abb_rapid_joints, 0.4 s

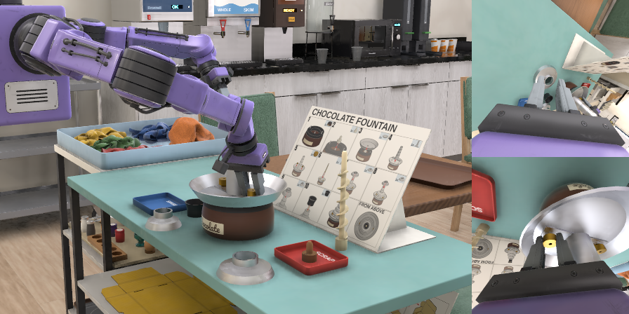R joints 58 79 99 112 -92 -55 18, 494 -326 118, 36 22 -91, -53 85 -1, 25. L joints 89 22 79 46 -31 -77 -133, 684 111 229, 9 -53 -84, 15 -83 54, 26. Torso joints 823. Base. Camera -311 -1543 537, 51 83 -23, 85 -53 0
T_ROB_R: MoveAbsJ [57.7,79.3,99.5,111.9,-91.6,-54.8,17.6], vmax, fine, tool0;
T_ROB_R: g_MoveTo 25.3;
T_ROB_L: MoveAbsJ [89.5,21.8,78.8,45.9,-30.9,-77.1,-133.1], vmax, fine, tool0;
T_ROB_L: g_MoveTo 25.7;
Set_torso [823.4];
Set_base [0.0,0.0,0.0];

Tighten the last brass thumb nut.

T_ROB_R: MoveAbsJ [55.3,79.1,101.6,115.4,-101.9,-58.1,42.5], vmax, fine, tool0;
T_ROB_R: g_MoveTo 40.3;
T_ROB_L: MoveAbsJ [89.6,21.8,78.8,45.9,-30.9,-77.1,-133.0], vmax, fine, tool0;
Set_torso [822.5];
